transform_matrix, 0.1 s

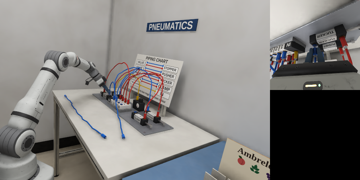R 760 8 897, 40 -52 -75, 80 60 1, 13. Base. Camera -343 -658 1240, 90 37 -24, 40 -91 11
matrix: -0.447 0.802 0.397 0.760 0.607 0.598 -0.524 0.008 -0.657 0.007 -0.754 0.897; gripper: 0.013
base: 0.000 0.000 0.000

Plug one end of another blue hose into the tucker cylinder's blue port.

matrix: -0.448 0.801 0.397 0.760 0.607 0.598 -0.523 0.008 -0.656 0.007 -0.755 0.886; gripper: 0.000
